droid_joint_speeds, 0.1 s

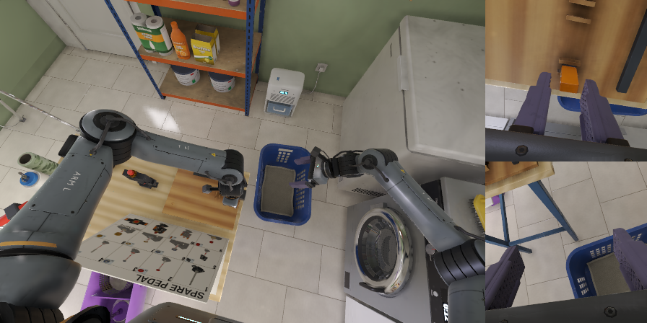R joints 50 40 -72 75 -57 12 -149, 498 -136 94, -3 65 -76, 99 -8 -11, 94. L joints 71 20 -113 99 -63 -22 77, 355 81 51, 0 0 -100, 100 -1 0, 33. Torso joints 537. Base. Camera 214 13 844, 35 8 -93, 23 -97 0

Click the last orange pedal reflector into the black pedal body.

[0.00, 0.00, 0.00, 0.00, 0.00, 0.00, 0.00, 0.00, 0.00, 0.00, 0.00, 0.00, 0.00, 0.00, 0.00, 0.93, 0.000, 0.000, 0.000, 0.00]
